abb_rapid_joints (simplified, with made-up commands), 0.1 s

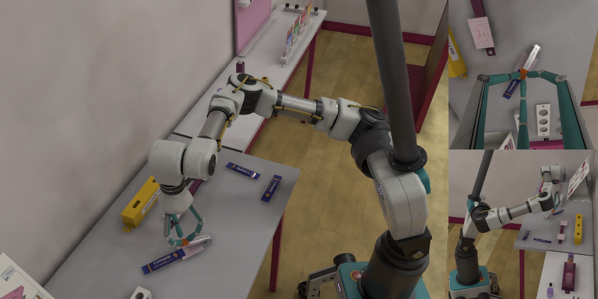R joints 128 11 -87 85 106 -97 -42, 679 73 68, 0 1 -100, -47 89 1, 15, tips 0 -14 200, 14 8 199, -11 6 200. Torso joints 109. Base. Camera 550 690 947, 1 -74 -68, -100 3 -4
MoveAbsJ [127.9,11.1,-86.6,85.5,105.8,-97.3,-41.8], v10, fine, tool0;
g_MoveTo 14.8;
Set_thumb [0.0,-13.6,199.6];
Set_index [13.6,7.8,199.4];
Set_middle [-10.6,6.2,199.8];
Set_torso [108.7];
Set_base [0.0,0.0,0.0];

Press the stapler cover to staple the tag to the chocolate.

MoveAbsJ [128.2,11.5,-87.3,86.2,106.6,-96.8,-41.6], v40, fine, tool0;
g_MoveTo 7.2;
Set_thumb [0.0,-9.1,199.6];
Set_index [9.6,5.8,199.4];
Set_middle [-7.6,4.6,199.8];
